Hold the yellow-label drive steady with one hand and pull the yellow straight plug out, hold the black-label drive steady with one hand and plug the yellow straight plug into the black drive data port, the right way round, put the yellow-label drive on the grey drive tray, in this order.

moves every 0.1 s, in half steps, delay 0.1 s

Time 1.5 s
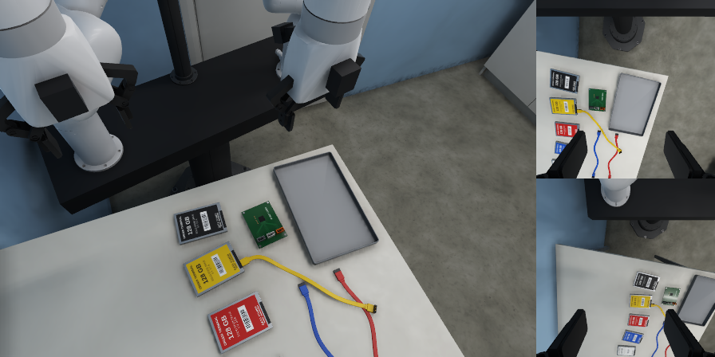C559 R446592320500600500584500554089e432568415 L525600341500600500584500554089e534550446

hold
R500500497500498500500
R498506485500490497500
R497514462500476494500e472470480
R497528438501458490500e452450464
R503546416501442487500e437436445
R517570404499428483500e429434424
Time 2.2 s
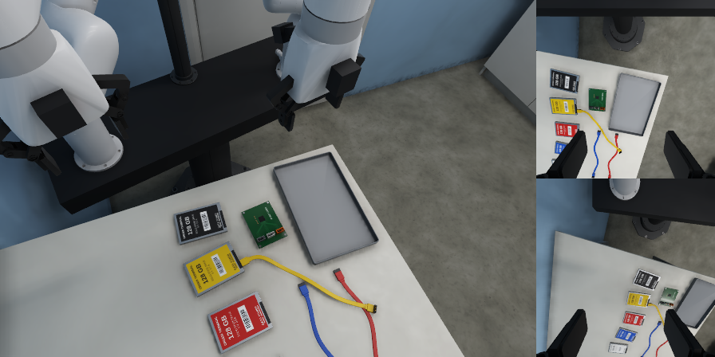C559 R445594313503600501575497566089e427563411 L525600341500600500584500554089e534550446

R532594399499418480500e422436404
R551616406496410478500e421444385
R571634422495408476500e428460374
R587644444490410475500e442478371
R593644466490416475500
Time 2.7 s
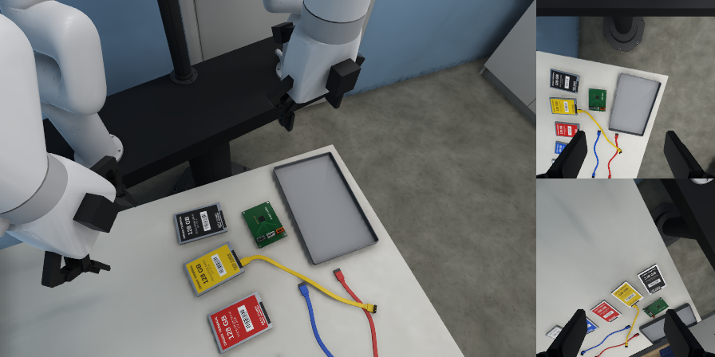C559 R454617290517598508514489598089e409548386 L524600341500600500584500554089e534550446

R592634489490426475500
R582610505490440478500
R563582514492456482500
R542550514494472489500
R517522505495488493500
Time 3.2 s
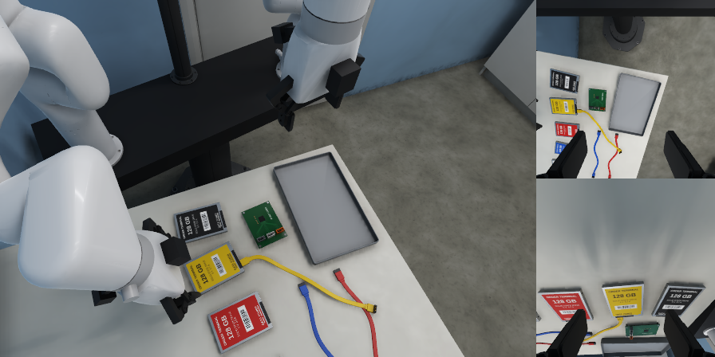C559 R474647287528594517456497590089e401549358 L525600341500600500584500554089e534550446

hold
R500502500
hold
hold
L495510490503490503460
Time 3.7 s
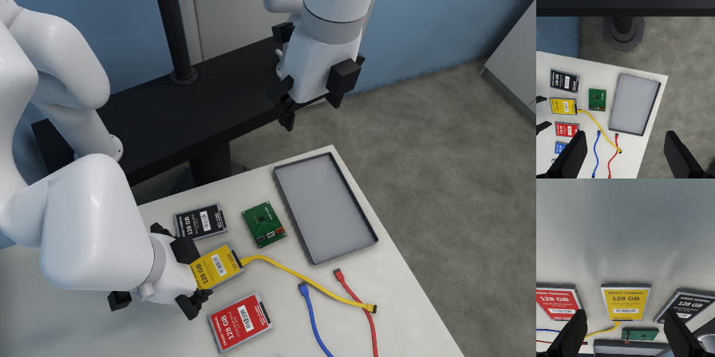C559 R476650288530594517451500587089e401550357 L525600341500600500584500554089e534550446

L489522479506476505460
L481544458512456511460
L473556440515436516460
L465572425518422522477
L461582418517414526500
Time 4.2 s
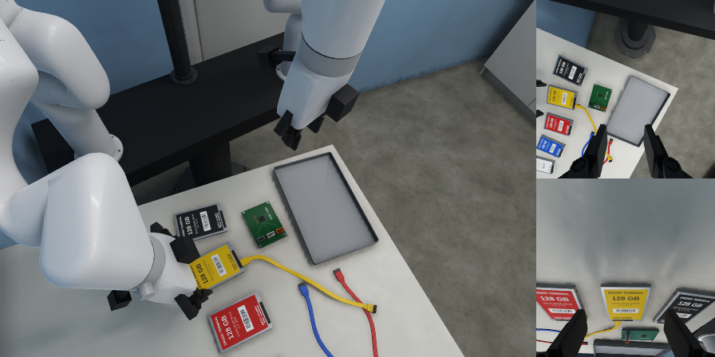C559 R476650288530594517451500587089e401550357 L521607333493600506566501575037e535554435

L459582411511408529500
L461582410506406532500
L461580410499408534500
L462582411494410533500
L462580420493422529500
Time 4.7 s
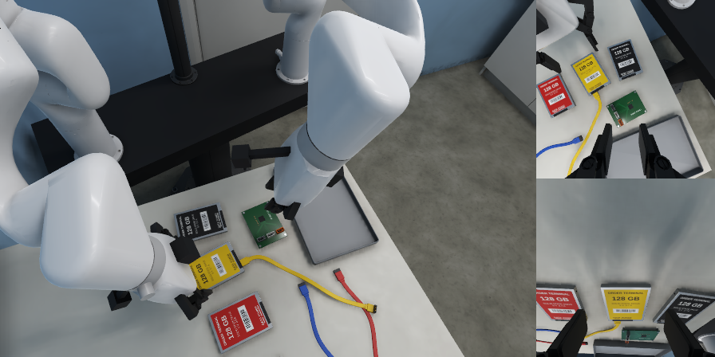C559 R476650288530594517451500587089e401550357 L511627312465594499496500600034e536563420

L462574432491438522500
L464566451492460512500
L467556468495478506500
L476536481
L487524488
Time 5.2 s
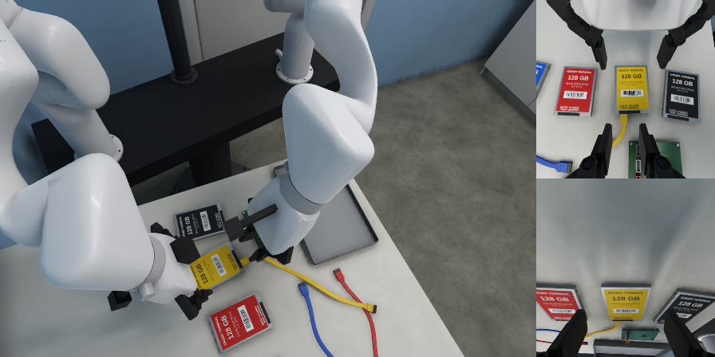C559 R476650288530594517451500587089e401550357 L502644298456587478452499588034e534568415

L491510495
L496504499497500500500
hold
L503498500
hold
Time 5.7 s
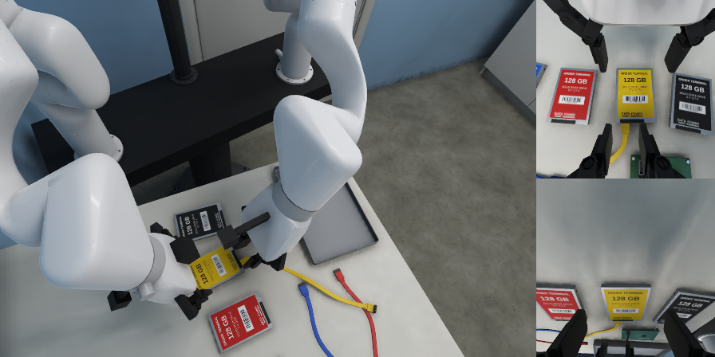C559 R476650288530594517451500587089e401550357 L500647296456587475451500587034e533569414

R501504501500500500490 L497506500500500500492
R501510501 L499512499
R503520503 L496522499
R504528501 L494532497
R506530503 L494532497
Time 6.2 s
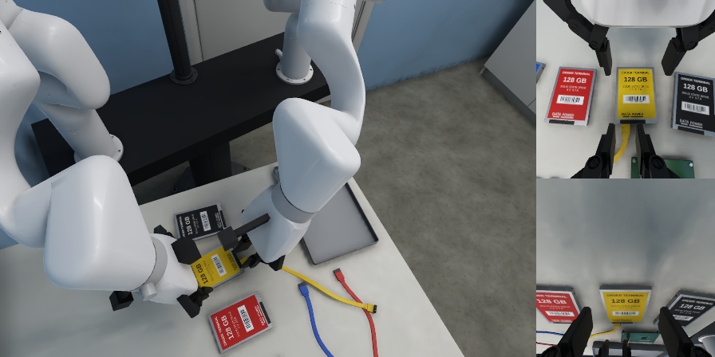C559 R477652288530594517451500587079e401550356 L500650296456587475451500587026e533570413

R503526503 L496530499
R500516500 L499520499
R500510500 L499510499
L499506499
hold
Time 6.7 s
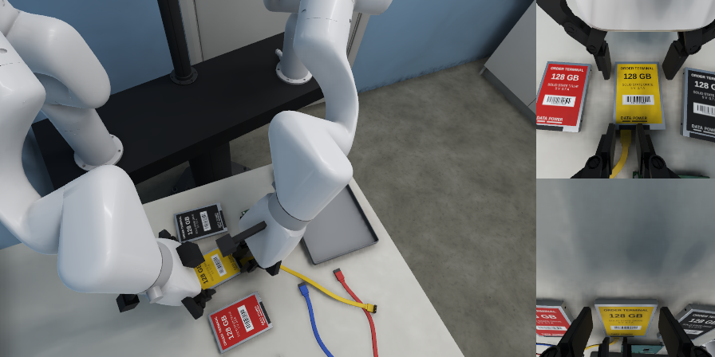C559 R477657288530594517451500587079e401551352 L499656295456586475451500587026e533572411

hold
R500500500500500500460 L500502500500500500474
R500500500500500500460 L500500500
R500500500500500500460 Le492500500
R500500500500500500490
